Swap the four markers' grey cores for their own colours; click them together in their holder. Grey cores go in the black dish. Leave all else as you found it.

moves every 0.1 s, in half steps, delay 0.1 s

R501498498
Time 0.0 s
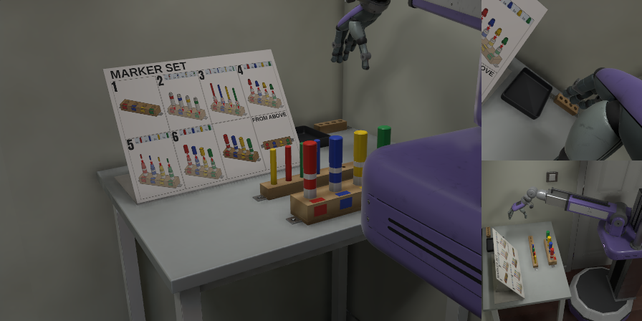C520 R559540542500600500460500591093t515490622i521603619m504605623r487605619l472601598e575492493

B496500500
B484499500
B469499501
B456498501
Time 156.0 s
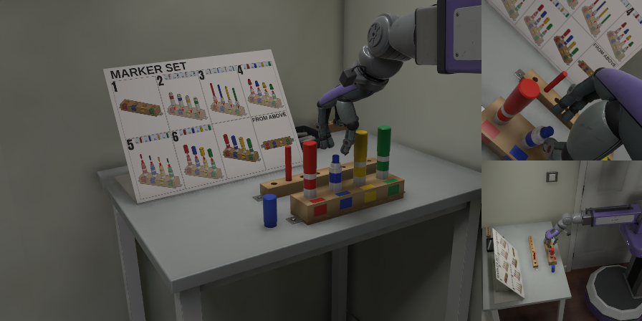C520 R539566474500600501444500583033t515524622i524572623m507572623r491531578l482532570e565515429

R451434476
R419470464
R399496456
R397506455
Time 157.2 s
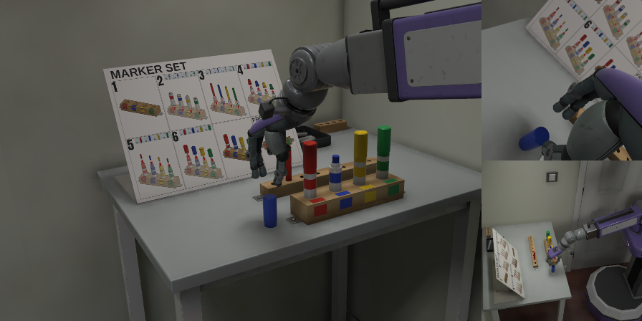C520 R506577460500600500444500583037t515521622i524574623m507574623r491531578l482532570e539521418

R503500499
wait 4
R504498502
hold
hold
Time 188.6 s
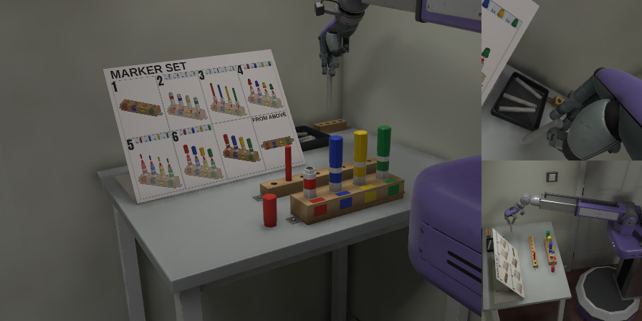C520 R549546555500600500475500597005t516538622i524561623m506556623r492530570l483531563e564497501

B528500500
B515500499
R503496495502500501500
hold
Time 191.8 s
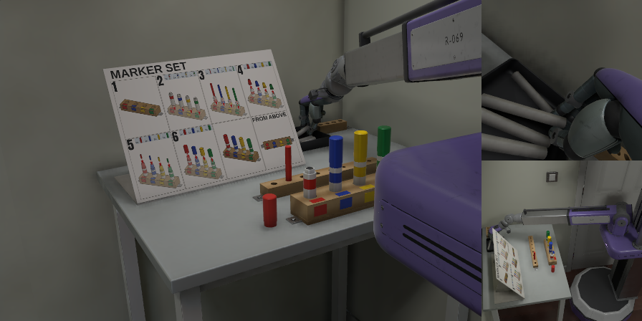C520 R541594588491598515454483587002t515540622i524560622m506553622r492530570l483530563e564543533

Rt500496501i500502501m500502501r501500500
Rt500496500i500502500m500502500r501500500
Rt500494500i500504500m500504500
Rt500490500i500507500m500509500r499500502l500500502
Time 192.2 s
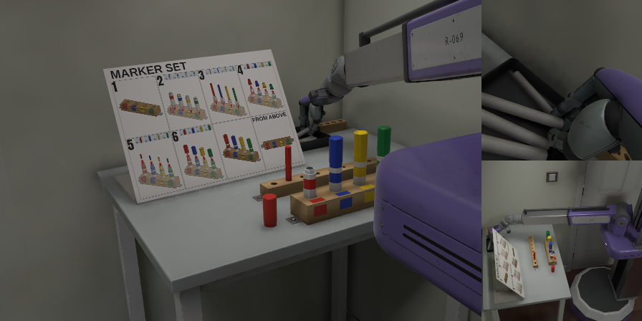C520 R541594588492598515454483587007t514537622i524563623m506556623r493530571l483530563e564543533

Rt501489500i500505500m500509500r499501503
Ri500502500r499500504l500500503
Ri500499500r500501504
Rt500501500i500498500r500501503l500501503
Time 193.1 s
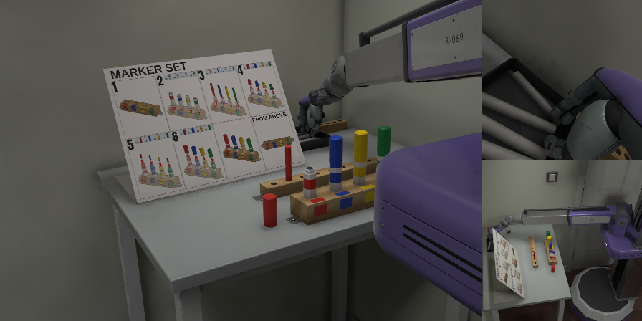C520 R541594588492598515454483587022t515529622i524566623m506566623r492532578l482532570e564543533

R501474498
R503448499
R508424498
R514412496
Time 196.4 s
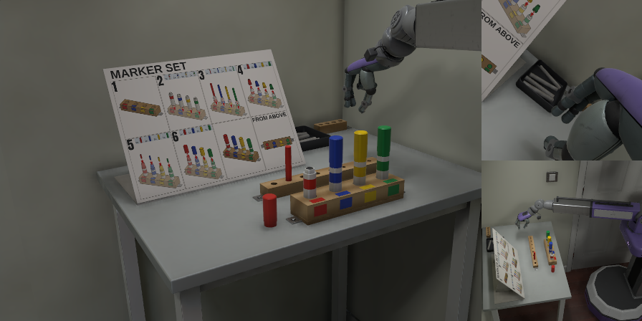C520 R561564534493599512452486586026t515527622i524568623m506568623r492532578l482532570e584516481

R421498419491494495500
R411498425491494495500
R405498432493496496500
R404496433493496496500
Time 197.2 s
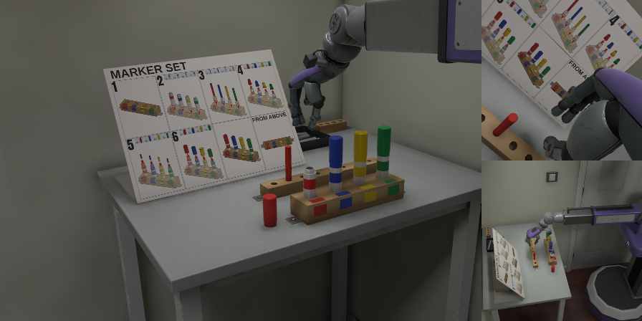C520 R526565503499600502445498584026t515527622i524568623m506568623r492532578l482532570e553513457

R473498479
hold
hold
hold
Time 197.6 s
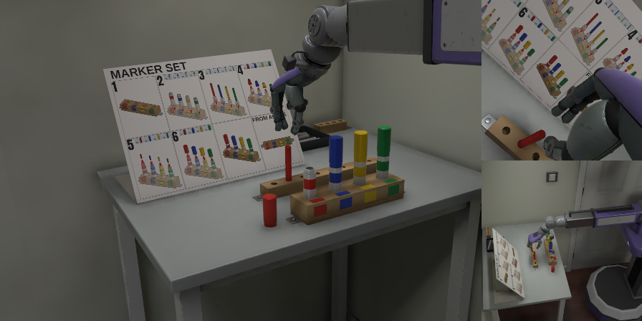C520 R518564498500600501444500583026t515527622i524568623m506568623r492532578l482532570e547513453

hold
hold
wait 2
R503520499t500501500i500498500
R503544499t500504499i500497499m500498499r500499498l501500499
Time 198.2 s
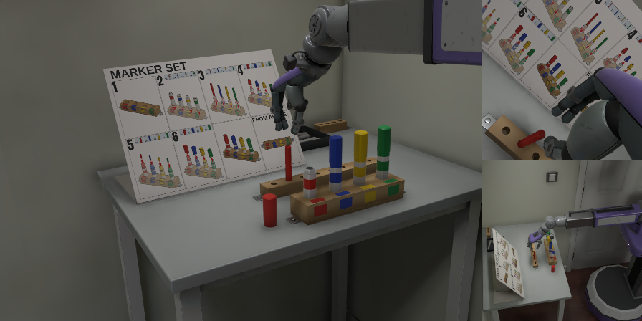C520 R519565498500600501444500583026t515527622i524568623m506568623r492532578l482532570e547513453

R502556501t500501500i500499500m500499500r499500500l501500501
R503552499t500502500i500499500l500500501
R501536498t500502500i500499500r500499498l501500499
R501520498m500499500r500499496l501500497
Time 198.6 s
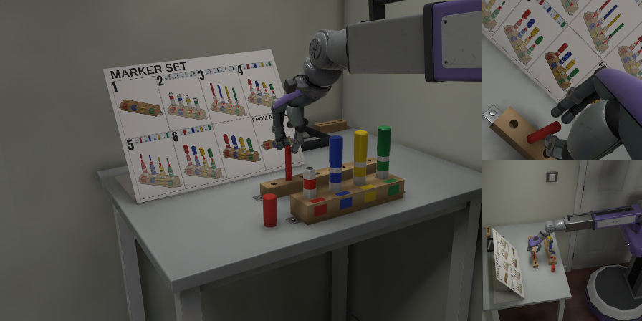C520 R519576498500600500444500583022t515529622i524566623m506567623r491532578l482532570e547521454

R501508498t500499500i500501500r501500500l501501501
R503502499r500500502l500501502
hold
Rt500501500i500499500m500499500
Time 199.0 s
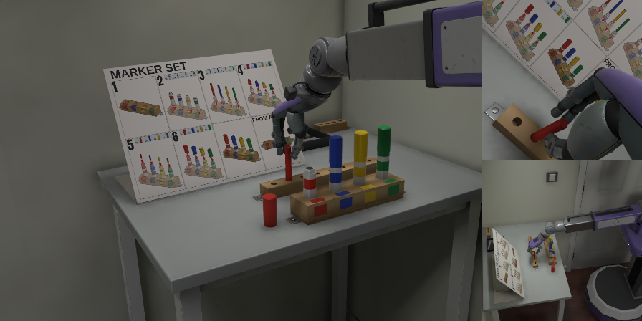C520 R519578498500600501444500583022t515529622i524566623m506566623r491531578l482532570e547524454

Rt500504500i500495499m500496500
hold
Rt500504501m500496501r500500499
Rt500503500i500499500m500496500
Rt500504500m500495500
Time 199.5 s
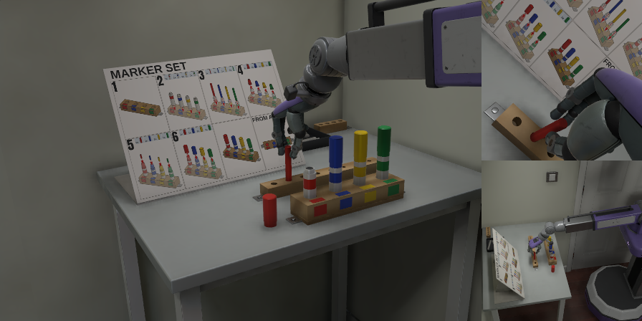C520 R519578498500600501444500583014t515533622i524561622m506562623r491531579l482533570e547524454

Rt500504500m500495500
Rt500504500i500499500m500495500
Rt500504500m500495500
Rt499499500m500499500
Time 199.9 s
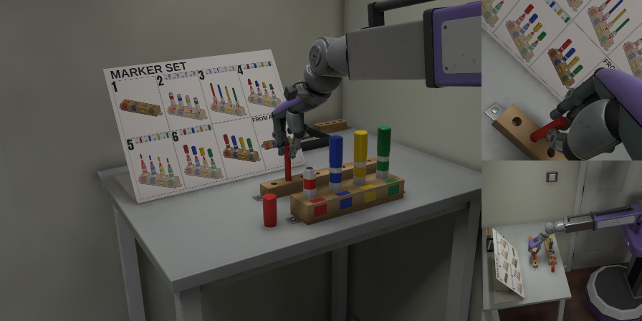C520 R519578498500600501444500583007t516537622i524561622m506557623r491531578l482533570e547524454

Ri500499500
hold
Ri500499500
Ri500498500
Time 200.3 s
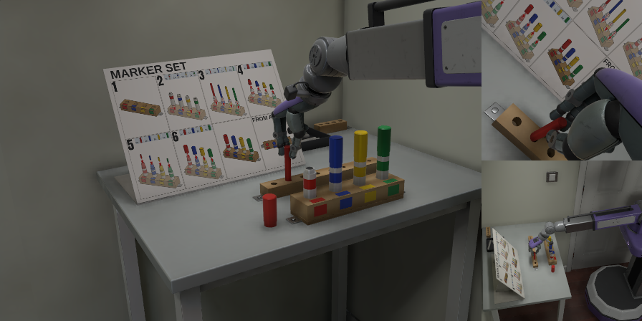C520 R519578498500600501444500583007t515535622i524560622m506556623r491531578l482533570e547524454

hold
Ri500496499
Rt500503499i500499500m500498499
Rt501506498m500497499r500500497l501499498
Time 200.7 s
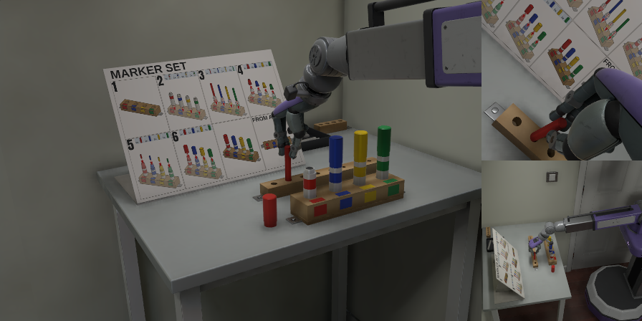C520 R519578498500600501444500583007t515535622i524559622m506556623r491531578l482533570e547524454

Rr500499496l501499497
Ri499498499r500499496l501499497
Rt500504499r500499496l501500497
hold
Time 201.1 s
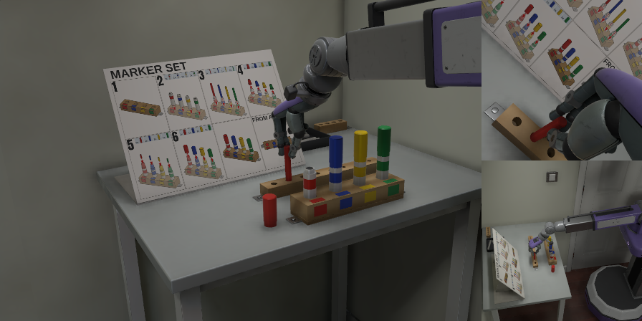C520 R519578498500600501444500583005t515537622i524560622m506555623r491530575l482531567e547524454

Rr500500497
hold
R501490498
R501476498
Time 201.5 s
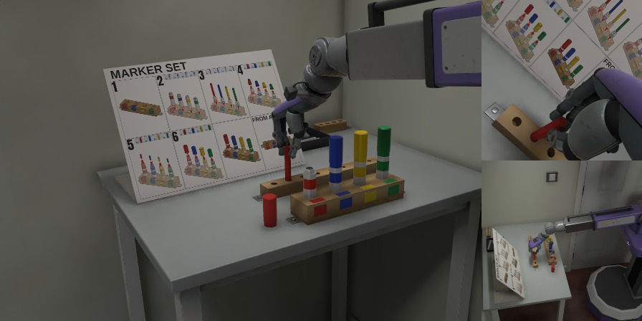C520 R519578498500600501444500583005t515537622i524559622m506554623r492530573l482532565e547524454

R501454498
R503434499
R503418499
R502406496
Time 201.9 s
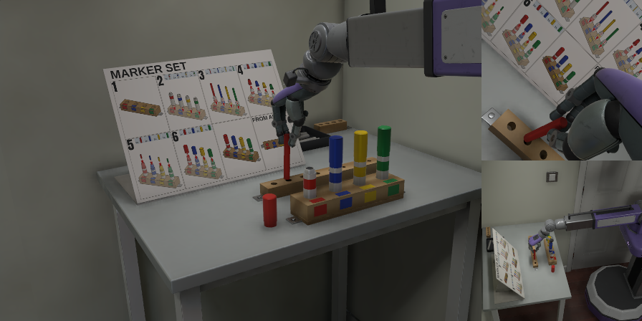C520 R519570498500600501444500583005t515537622i523559622m506554623r492530572l482532565e547517453

R503408481
R508422455
R513448428
R514476410
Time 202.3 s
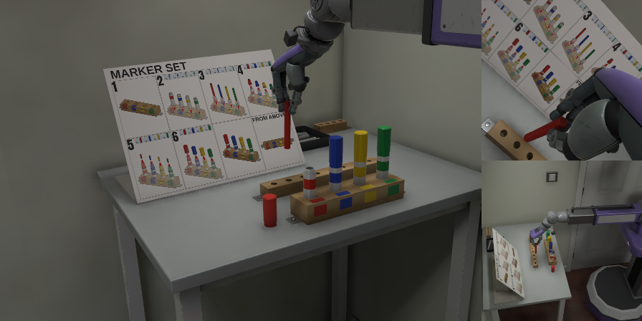C520 R519552494500600501444499583005t515537622i523559622m506554623r492530572l482532565e548502449

R517494407
R524502411
R527504428
R522504446
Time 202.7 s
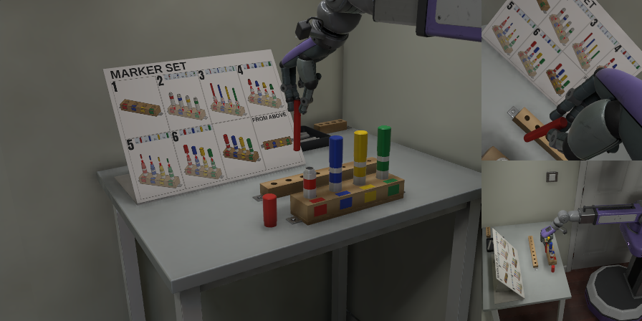C520 R523549476500600501444499583005t515537622i523559622m506554623r492530572l482532565e552500431

R515502467
R508500484
hold
hold
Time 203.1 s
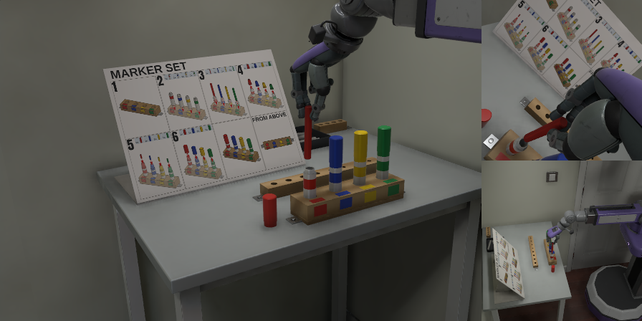C520 R526550468500600501444499583005t515537622i523559622m506554623r492530572l482532565e555501423

R502498501
R502500501
R505510503
R508520502
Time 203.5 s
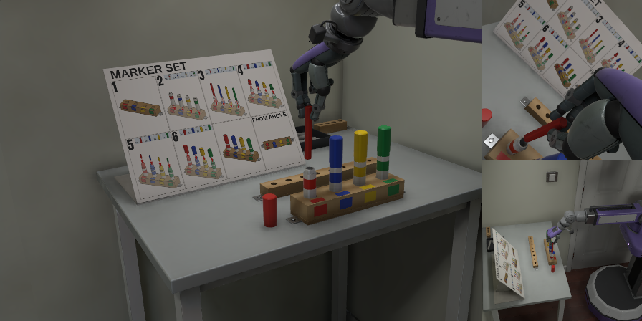C520 R526550468500600501444500583005t515537622i523559622m506554623r492530572l482532565e555501424

R508520502
R504514500
R503510499
R501510498
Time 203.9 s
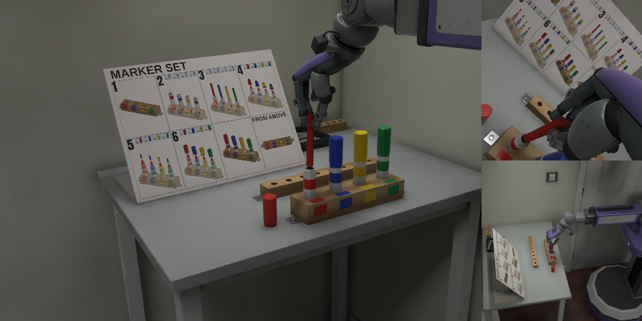C520 R527554468500600501444500583005t515537622i523559622m506554623r492530572l482532565e556504424

R501510498
R502508501
R502504501
R503502499
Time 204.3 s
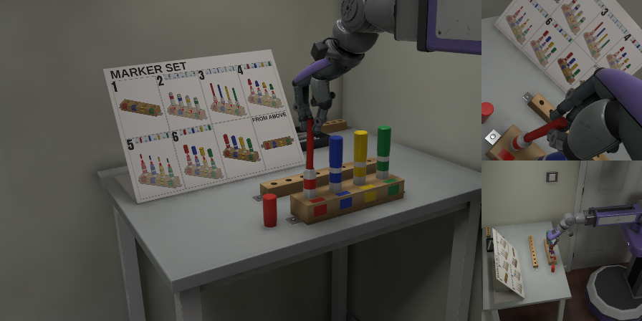C520 R527556468500600501444500583005t515537622i523559622m506554623r492530572l482532565e556506424

hold
hold
hold
R499510497
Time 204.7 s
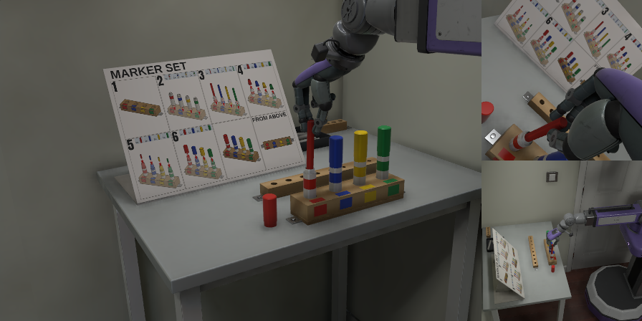C520 R527557468500600501444500583005t515537622i523559622m506554623r492530572l482532565e556506424

R497524496
R499538497
R501546498
R501552498
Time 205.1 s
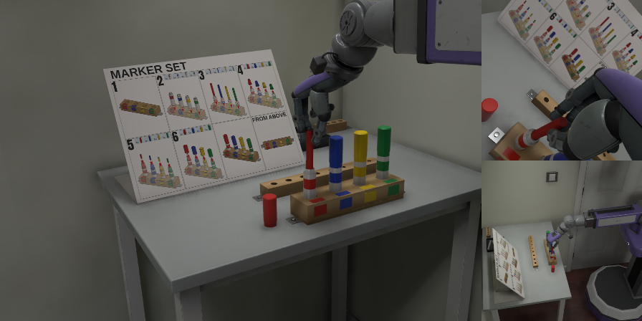C520 R526563468500600501444500583005t515537622i523559622m506554623r492530572l482532565e555510424

R501550498
R501538498
R503524499t499502499i500499500m500498499
R502510501t500501500m500499500r500500499
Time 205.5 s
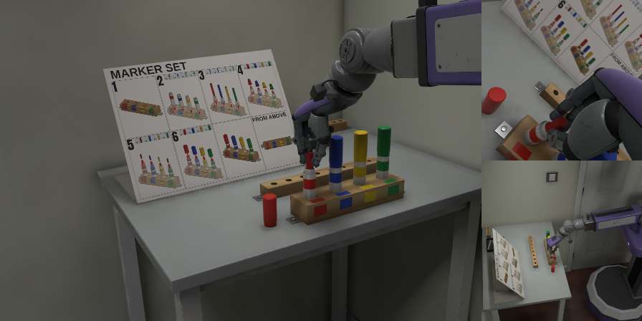C520 R526572468500600501444500583005t515537622i524559622m506554623r492530572l482532565e555518424

Rt500499500i500501500m500501500r500500501
Rr499500500
Rt500499500i500501500m500501500r500500499
Rt500499500i500501500m500502500r500500499
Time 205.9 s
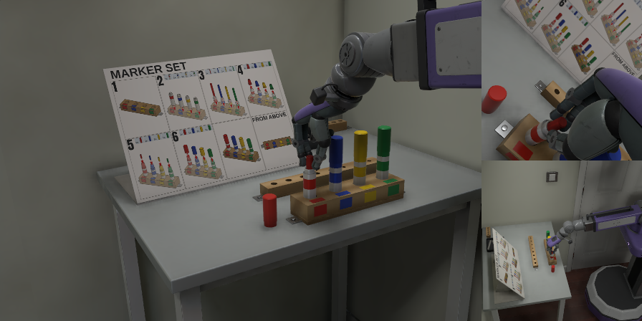C520 R526573468500600501444500583007t515535622i524561622m506555623r491530573l482532565e555519424

Rt500497500i500503500m500504500
Rt500493500i500508501m500509500r500500501l500500502
Ri500508501m500510500r500501503
Rl500501502
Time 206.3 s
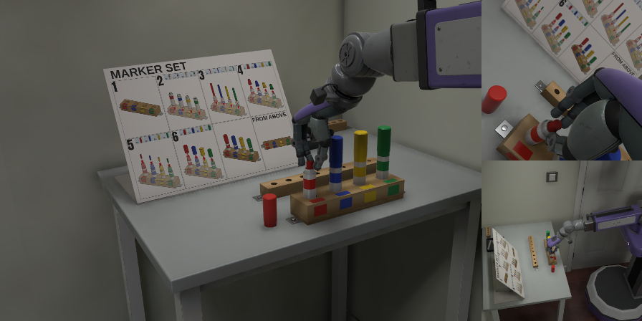C520 R526573468500600501444500583018t515531622i524566623m506562623r492530574l482531566e555519424

Rr500501503l500501502
Rl500501502
Ri500499500l500500503
Ri500498500l500500503
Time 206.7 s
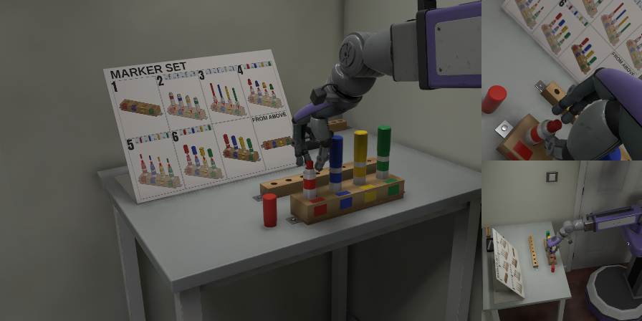C520 R526573468500600501444500583025t515528622i524569623m506567623r492531577l482532569e555519424

Ri500498500l500500501
Ri500498500l500500501
Ri500499500
hold
R501488498t500497500i500503500m500503500
R501466498t500493500i500507500m500506500
R486452493m500506500
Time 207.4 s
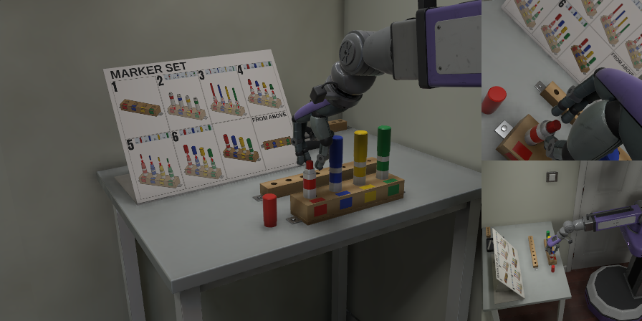C520 R526572468500600501444500583027t514527622i524569623m506569623r492531578l482532570e555519424

R461454484
R436472475
R425494471
R429522471
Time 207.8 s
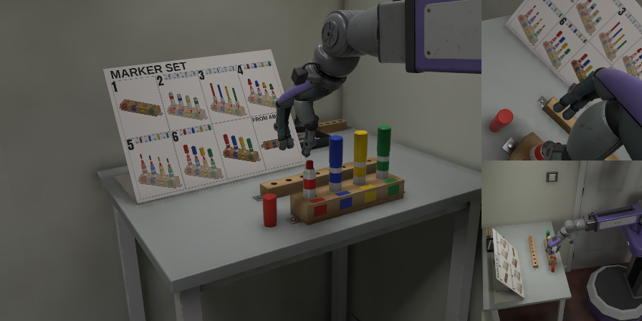C520 R517565464500600501444500583037t514521622i524574623m506574623r492531578l482532570e549512421

R444546477
R465558484
R484554492
R497536496
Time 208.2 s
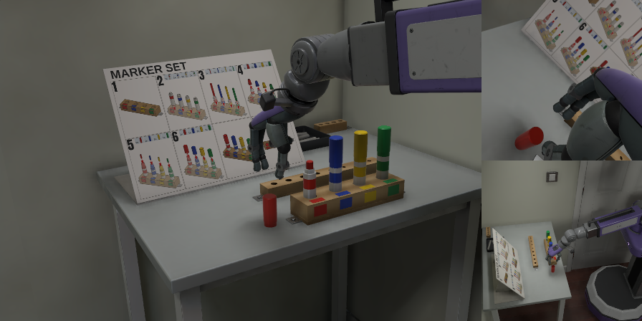C520 R506574460500600501444500583037t514521622i524574623m506574623r492531578l482532570e539519418

R501516498
hold
hold
hold
R502522501t501503500i500499500m500499500
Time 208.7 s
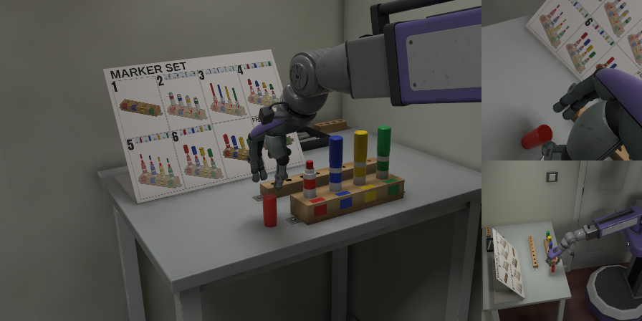C520 R506578460500600501444500583037t514521622i524574623m506574623r492531578l482532570e539523418

R504546502t501508499i500496500m500496499l501500500
R502558501t500502500i500498500m500498500
R502554501i500498500m500499500
R503540499t500498500
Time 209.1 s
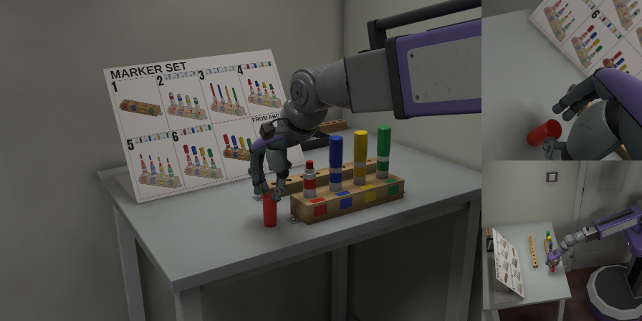C520 R506585460500600501444500583030t515526622i524571623m506571623r492531578l482532570e538529418

R503524499
hold
hold
hold
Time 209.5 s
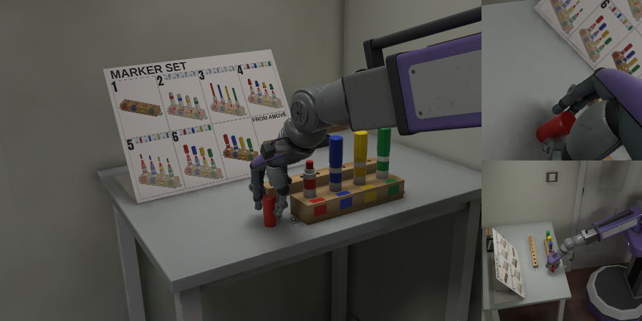C520 R506592460500600501444500583032t515524622i524571623m506572623r492532578l482532570e538534419

Rt500503500i500496500m500496500
Rt500506500i500492500m500493500
Rt500509500i500494500m500490500
Rt500509500i500494499m500495500
Rt500499500i500498500m500499500
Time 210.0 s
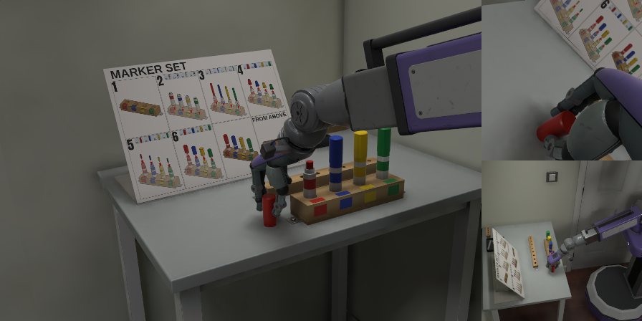C520 R506591460500600501444500583021t515529622i524565623m506565623r492532578l482532570e538534419

Rt501509497i499494499m500495498r500499499l500500499
Rt502519492i498489497m499490495r500499496l501499497
Rt503527488i498485496m499487494l502499496
Rt503522491i498488497m500489495r500499496l502500496
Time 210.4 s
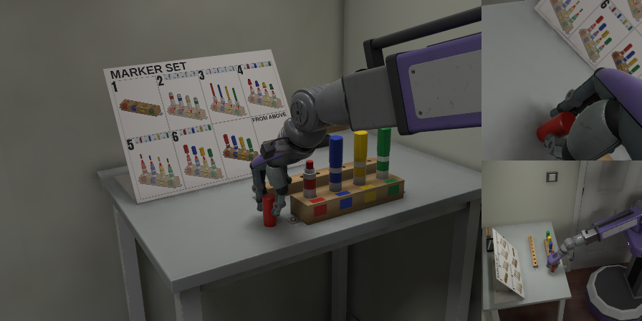C520 R506591460500600501444500583018t515530622i524563623m506563623r492531576l482532569e538534419

Rt502517494i498490498m500492497r500499496l502500496
Rr500499496l501499496
Rr500499496l501499496
Rt501518493r500499496l500499496
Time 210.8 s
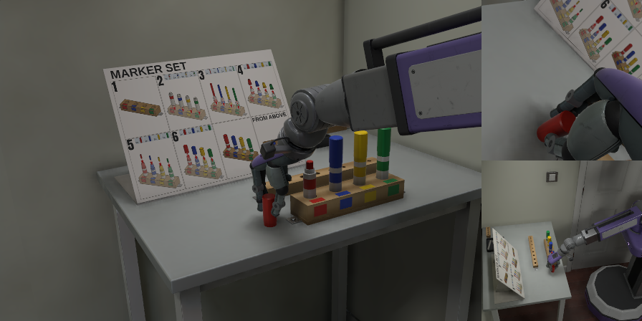C520 R506591460500600501444500583017t516531622i524563623m506563622r492530572l484531563e538534419

R502496501i499491498r500499496
R502484501r500499496l500500498
R503466499r500499496
R501442498
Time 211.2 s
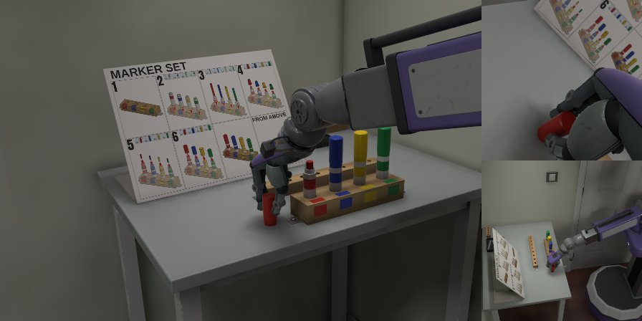C520 R506590460500600501444500583017t515530622i524562623m506563622r492528568l483530559e538534419

R501422498r499500497l500501499
R503410499
R503404499t502519493i498490498
R504402502t503522491i498489497m500490496r500501498
